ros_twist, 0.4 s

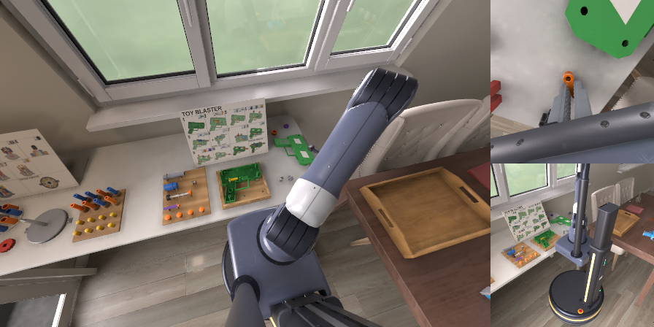R 328 -316 759, 0 -1 -100, 70 -72 1, 9. Base. Head -13 58. Camera 8 136 1519, 52 -12 -85, -23 -97 0

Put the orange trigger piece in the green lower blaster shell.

twist: {linear: {x: 0.000, y: 0.002, z: 0.075}, angular: {x: 0.00, y: 0.00, z: -0.04}}
gripper: {position: 0.000}
cmd_vel: {linear: {x: 0.000, y: 0.000}, angular: {z: 0.000}}
head: {pan: 0.00, tilt: 0.00}
